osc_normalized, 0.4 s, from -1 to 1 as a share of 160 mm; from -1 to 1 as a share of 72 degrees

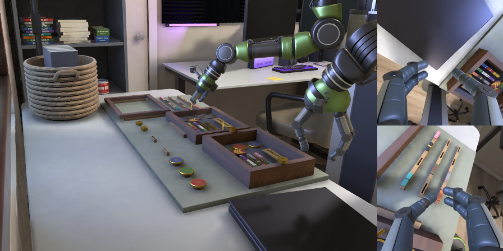R 202 -580 804, -26 -60 -76, -94 -4 35, 12, tips 0 -15 146, 12 14 146, -12 14 146. L 564 66 889, -1 0 -100, 8 -100 0, 47, tips 0 32 145, 12 -32 147, -12 -32 147. Base. Camera 1313 333 1196, -72 -61 -33, -66 75 2

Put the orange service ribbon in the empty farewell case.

[0.000, -0.002, -0.020, -0.003, 0.001, 0.000, 0.80, 0.000, 0.000, 0.000, 0.000, 0.000, 0.000, 0.000, 0.000, 0.000, 0.000, 0.000, 0.000, 0.000, 0.000, 0.000, 0.26, 0.000, 0.000, 0.000, 0.000, 0.000, 0.000, 0.000, 0.000, 0.000, 0.000, 0.000, 0.000]
